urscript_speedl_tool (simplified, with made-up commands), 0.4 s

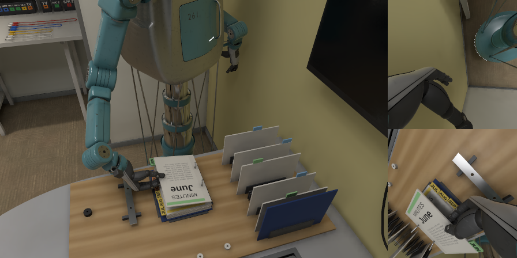R -95 764 627, 95 15 29, -12 99 -11, 0, tips 15 40 124, 21 55 125, 4 54 125. L 152 704 1314, -53 59 61, -65 -74 15, 96, tips 15 12 123, 21 -106 124, 4 -106 125. Base. Camera 1592, 1 66 75, 100 -2 0

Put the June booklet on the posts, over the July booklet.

right: speedl(in_tool([-0.002, 0.006, 0.006, -0.49, -0.04, 0.01]), a=5)
right: rq_move(255)
right: set_thumb([0.000, 0.000, 0.000])
right: set_index([0.000, 0.000, 0.000])
right: set_middle([0.000, 0.000, 0.000])
left: speedl(in_tool([0.000, 0.000, 0.000, 0.00, 0.00, 0.00]), a=5)
left: rq_move(0)
left: set_thumb([0.000, 0.000, 0.000])
left: set_index([0.000, 0.000, 0.000])
left: set_middle([0.000, 0.000, 0.000])
set_base([0.000, 0.000, 0.000])
